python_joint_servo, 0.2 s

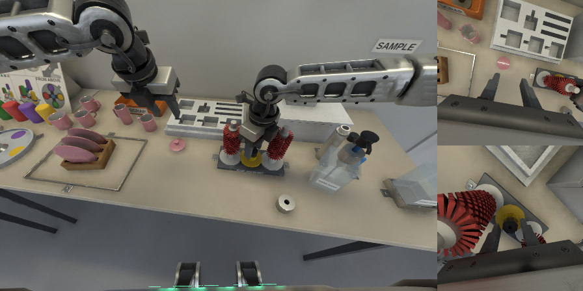R joints 93 34 -104 106 -91 78 28, 413 -111 64, 0 0 -100, 70 -72 0, 42. L joints 99 43 -88 116 -96 85 64, 443 127 186, 30 -8 -95, -16 -99 3, 44. Torso joints 418. Base. Head -1 50. Camera 117 -1 437, 64 -1 -76, -2 -100 0
right.servo_j([1.631, 0.595, -1.807, 1.857, -1.581, 1.362, 0.484])
right.gripper.move(0.042)
left.servo_j([1.732, 0.754, -1.539, 2.017, -1.672, 1.480, 1.122])
left.gripper.move(0.044)
torso.move(0.418)
base.move(0.000, 0.000, 0.000)
head.move(-0.017, 0.871)

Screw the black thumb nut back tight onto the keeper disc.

right.servo_j([1.645, 0.594, -1.815, 1.859, -1.570, 1.359, 0.469])
left.servo_j([1.736, 0.753, -1.535, 2.015, -1.665, 1.485, 1.120])
torso.move(0.415)
